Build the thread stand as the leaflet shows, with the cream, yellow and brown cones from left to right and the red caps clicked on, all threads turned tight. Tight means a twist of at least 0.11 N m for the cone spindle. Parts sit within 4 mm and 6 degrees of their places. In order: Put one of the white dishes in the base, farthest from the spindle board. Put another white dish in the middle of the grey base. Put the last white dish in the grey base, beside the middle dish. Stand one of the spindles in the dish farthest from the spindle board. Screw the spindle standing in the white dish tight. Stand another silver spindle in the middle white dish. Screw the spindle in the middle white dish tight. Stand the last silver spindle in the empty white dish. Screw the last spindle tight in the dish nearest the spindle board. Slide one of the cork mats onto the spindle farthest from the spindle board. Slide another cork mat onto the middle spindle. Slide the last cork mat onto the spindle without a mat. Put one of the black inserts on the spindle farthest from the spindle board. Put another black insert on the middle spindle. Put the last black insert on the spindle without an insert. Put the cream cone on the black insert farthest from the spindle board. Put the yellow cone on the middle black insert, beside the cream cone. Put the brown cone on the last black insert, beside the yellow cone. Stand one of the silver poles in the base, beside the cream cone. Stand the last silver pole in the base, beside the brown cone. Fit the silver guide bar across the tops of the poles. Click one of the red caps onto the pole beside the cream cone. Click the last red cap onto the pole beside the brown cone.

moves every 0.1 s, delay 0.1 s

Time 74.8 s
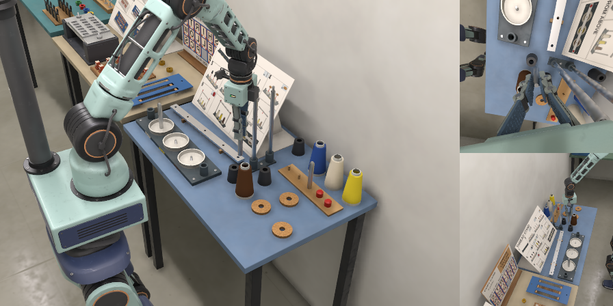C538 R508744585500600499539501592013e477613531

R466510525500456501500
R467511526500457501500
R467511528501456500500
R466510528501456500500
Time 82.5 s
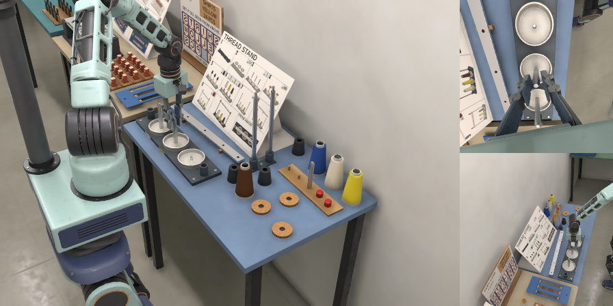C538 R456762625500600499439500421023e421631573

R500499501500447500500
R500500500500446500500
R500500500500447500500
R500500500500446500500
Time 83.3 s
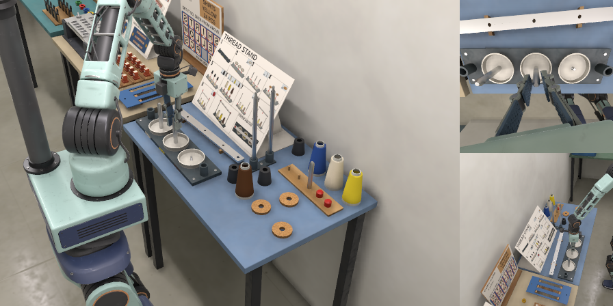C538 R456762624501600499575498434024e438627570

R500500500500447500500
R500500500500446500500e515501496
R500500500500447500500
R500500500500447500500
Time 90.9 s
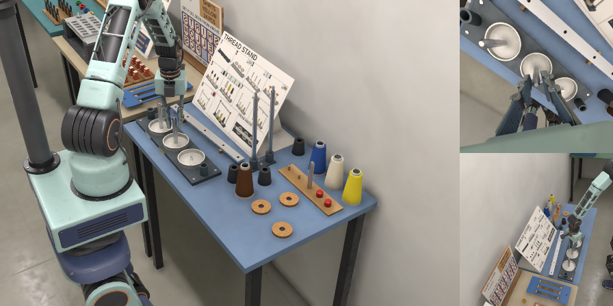C538 R456763624501600499600499508024e444627568

R500500500499447500500
R500500499499448501500e516503496
R500500500500446501500
R500500500500447500500
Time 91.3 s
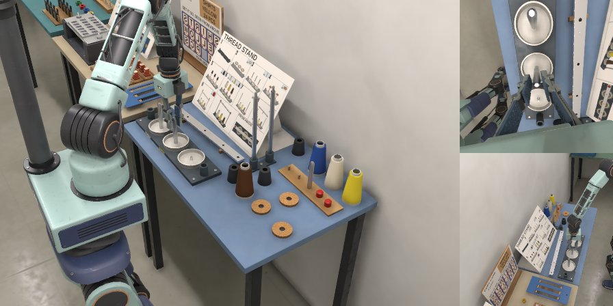C538 R456763624501600499563500577023e452628567

R500500500500447500500
R499500501500447500500
R500501500500446500500
R500501500500447501500
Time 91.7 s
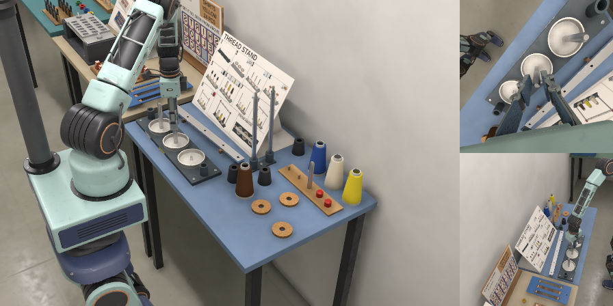C538 R456763625501600499487501599023e460629565

R500500500500448501500
R500500500500447500500
R500500500500447500500
R500500500500446500500
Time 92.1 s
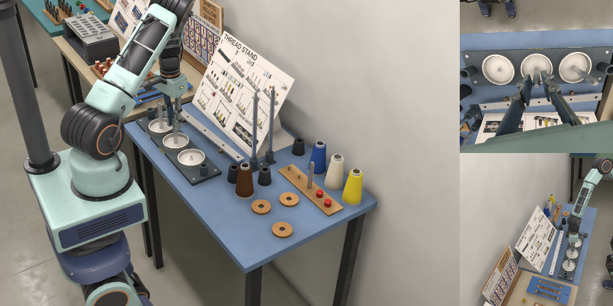C538 R456763625501600499420501560024e468633562

R500500500500450501476
R500500500500466501500
R500500500500488500500
R499500500500518500500
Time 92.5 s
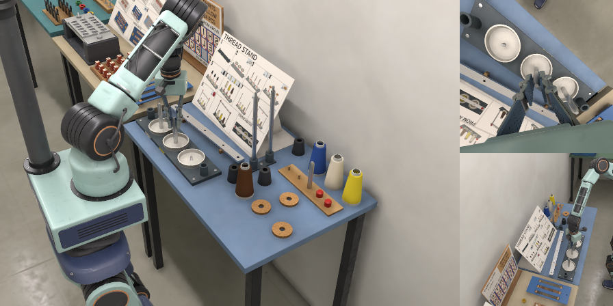C538 R456763625501600499400501504014e475637560

R500500500500542500500
R500500500500553500500
R500500500500554500500
R500500500500553499500
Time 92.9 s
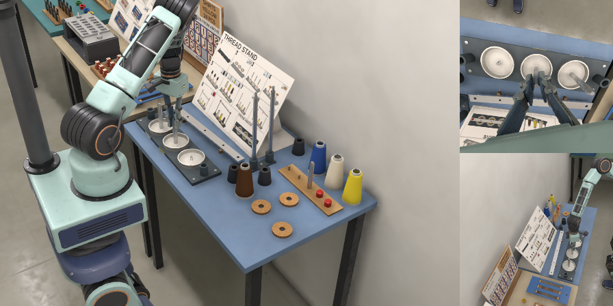C538 R456763625500600499420501560013e471634562

R500500500500554499500
R500500500500554499500
R500500500500555500500
R500500499500554500500
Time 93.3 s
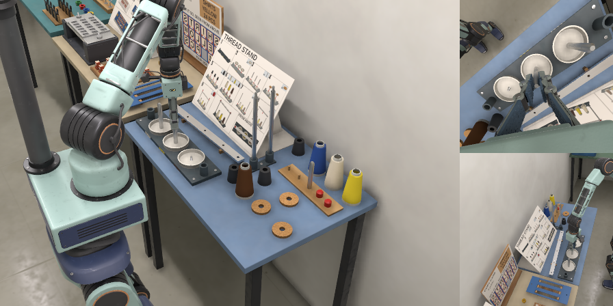C538 R456763625500600500479500598013e463630564

R500500499499553499500
R500500499499554499500e476495507
R500500499499554500500
R500500499500554500500
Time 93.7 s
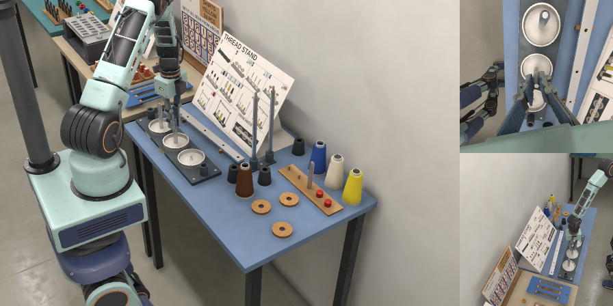C538 R456763625500600500565500576013e454628566

R500500499499554500500
R500500498499554500500
R500500498499554500500
R500500498499553500500
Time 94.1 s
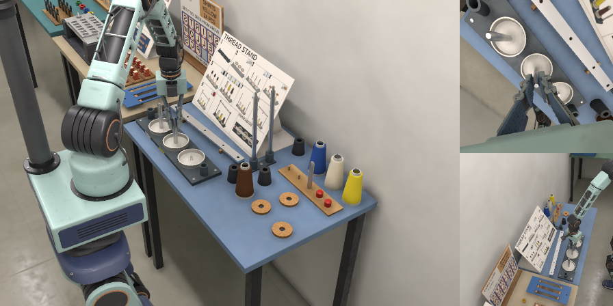C538 R456763625500600500599500514013e446627568

R499500498499553500500
R499500498499554500500
R499500498499554500500
R499500499499554500500
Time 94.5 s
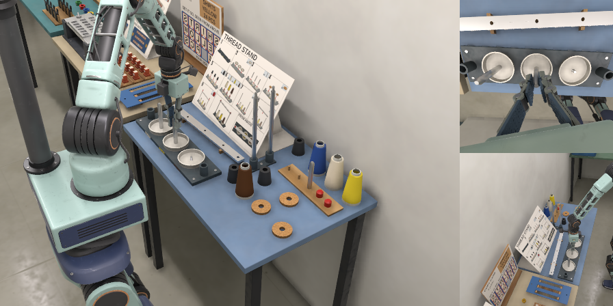C538 R456763625500600500571500430013e438627570

R499500499499554500500e475504506
R499500499499554499500
R499500499499554499500
R499500499500554500500
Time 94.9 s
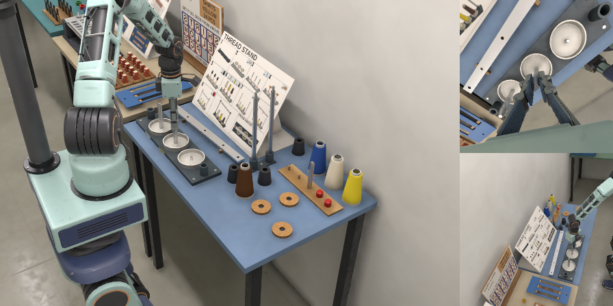C538 R456763625500600499498499400013e429629572

R499500499500554500500
R499500500500553500500
R499500500500553500500
R499500500499555500500
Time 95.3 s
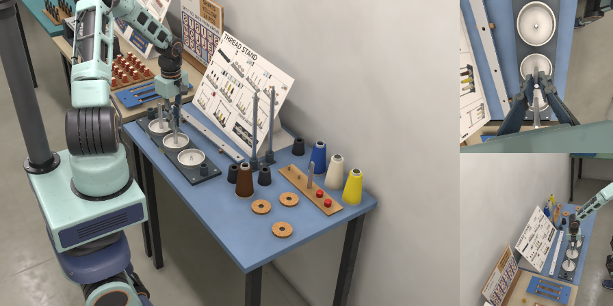C538 R456763624500600500426500433013e421631573

R499500500499555500500
R499500500500555499500
R499500500500551499500
R500500500500531500500
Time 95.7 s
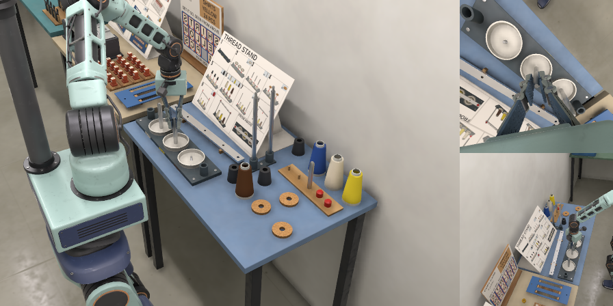C538 R456763624500600500400500508013e413635575

R500500500500511500500
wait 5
R500501500
hold
hold
R500501500500498500510
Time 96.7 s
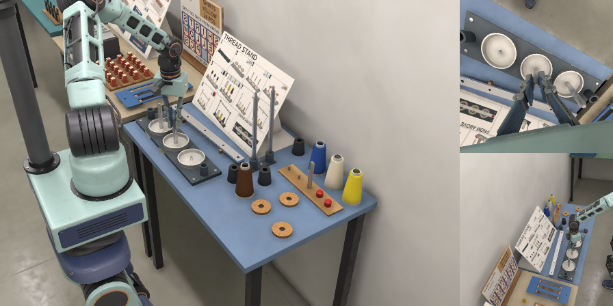C538 R456763624500600500403500526013e410636575

R500501500500493500500
R500500500500475500500
R501499500500457500500e511494498
R500500500500448500500
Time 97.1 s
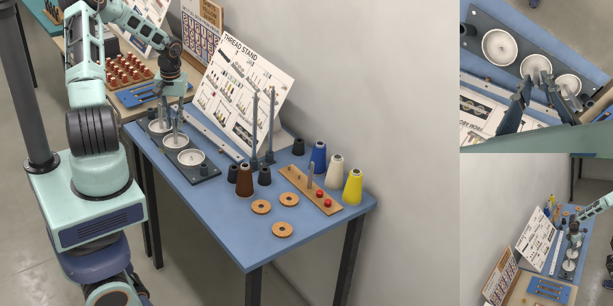C538 R456763624500600499400500509024e412636575

R500501500500447500500
R500500500500446500500
R500499500500447500500
R500499500500447500500
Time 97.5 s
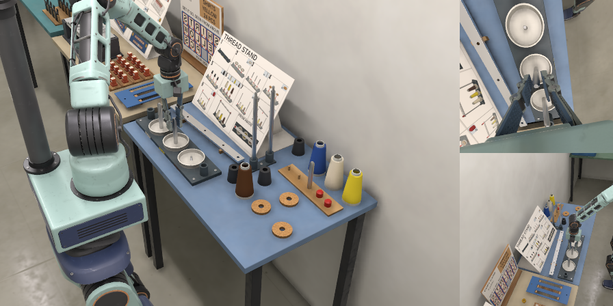C538 R456763624500600499424500435024e419632574

R500500500500446500500
R500500500500446500500
R500500500500447500500
R500500500500447500500
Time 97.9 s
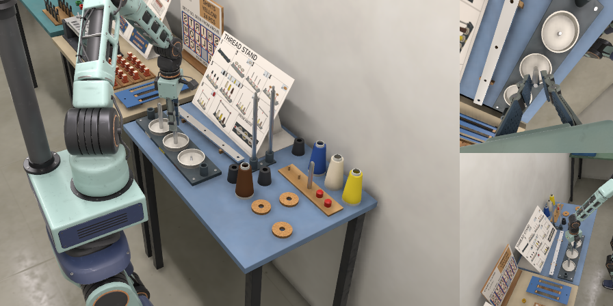C538 R456763624501600499494499400023e427629572

R500500500499448500500
R500500500499447500500
R500500500500446501500
R500500500500446501500
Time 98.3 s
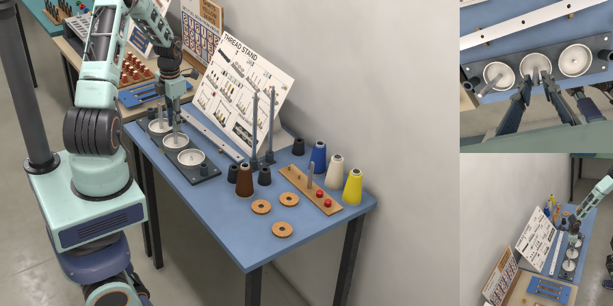C538 R456763624501600499568498426024e435628571

R501500500500448500500
R500500500500447500500
R500500500500447500500
R500500500500447500500e516501496
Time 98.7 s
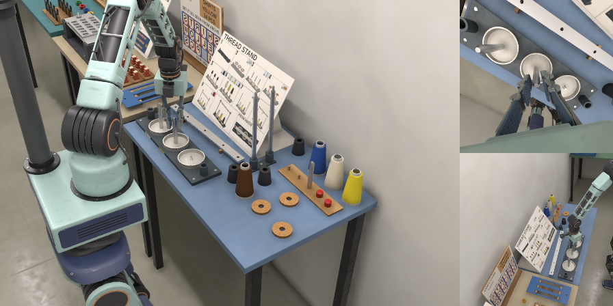C538 R456763625501600499600499498023e444627568

R500500499499447500500
R499501499499447500500
R500501500500447501500
R500500501500447501500
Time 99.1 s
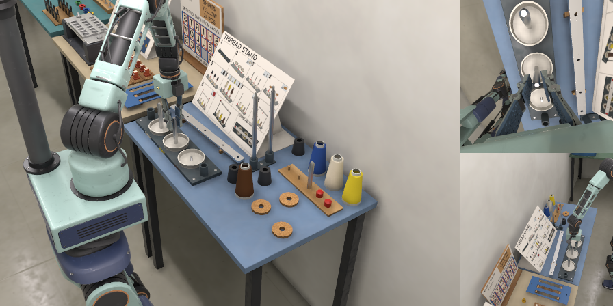C538 R456763624501600499570500571024e452628567

R500499501500447500500
R500500500500446500500
R500500499500446500500
R500500499500448500500
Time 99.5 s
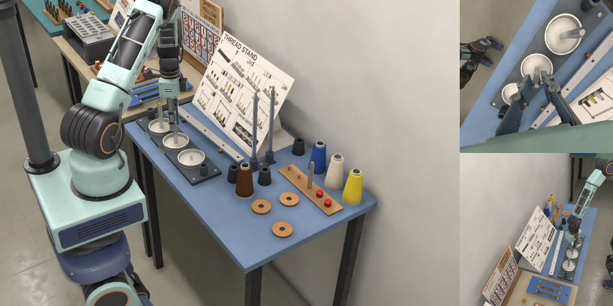C538 R456763625501600499497501600024e461630565

R500500500500447501500
R500501500500447501500
R501500501500447500500
R500500500500446500500e514508496
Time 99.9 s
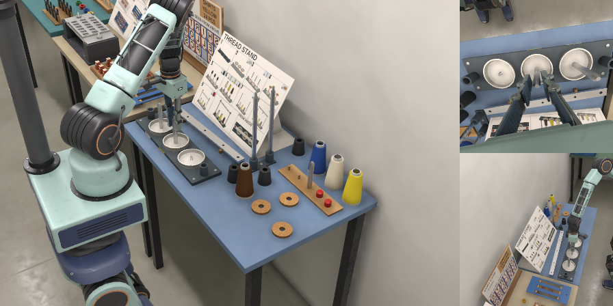C538 R456763625501600499427501568024e469633562

R500500500500450500476
R500501499500466500500
R500500500500488500500
R499500500500518500500
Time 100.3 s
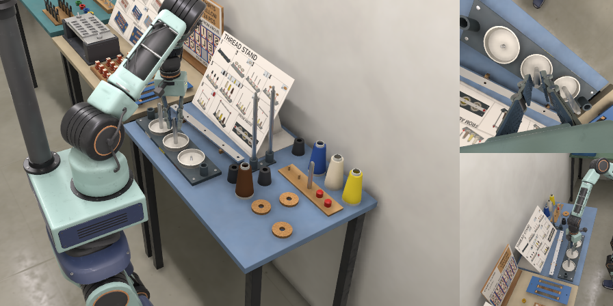C538 R456763625501600499400501506016e474637561

R500500500500543500500
R500500500500553500500
R500500500500555500500
R500500500500555500500
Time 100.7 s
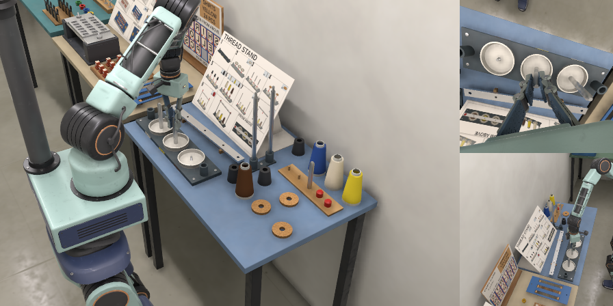C538 R456763625501600499415501552013e470634562

R500500500500555500500
R501500500500555499500
R501500499500555499500
R501500499500555499500
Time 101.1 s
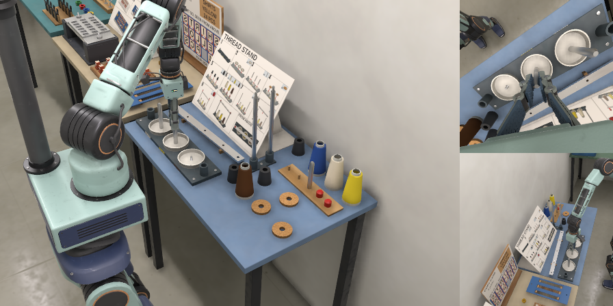C538 R456763625500600499470501596013e463631564

R501499499499555499500
R501499499499555499500
R501499499499554499500
R501499498499555500500
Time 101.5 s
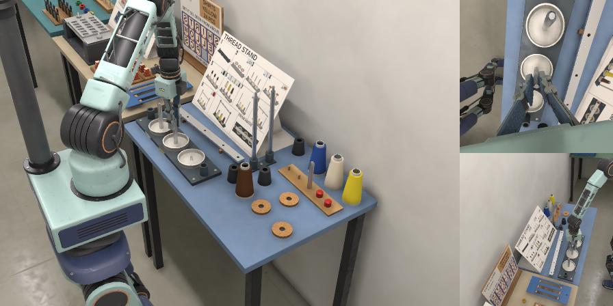C538 R456763625500600500559500581013e454628566

R501499498500555500500
R500499498499555500500
R500499498499555499500
R500499498499555499500
